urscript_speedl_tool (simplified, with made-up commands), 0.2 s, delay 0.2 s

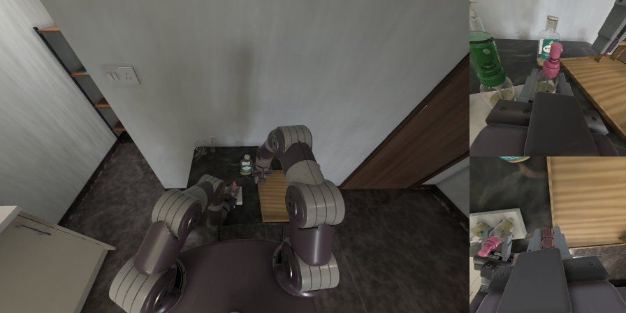R 135 736 473, 0 100 2, 100 0 9, 25. L -1 795 451, 41 18 89, 91 0 -42, 39. Base. Head -6 49. Camera 888, 0 75 66, 100 0 0

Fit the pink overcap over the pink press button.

right: speedl(in_tool([0.010, -0.208, -0.104, 0.02, 0.00, -0.48]), a=5)
right: rq_move(255)
left: speedl(in_tool([0.000, 0.000, 0.000, 0.00, 0.00, 0.00]), a=5)
left: rq_move(178)
set_base([0.000, 0.000, 0.00])
set_head([0.00, 0.00])
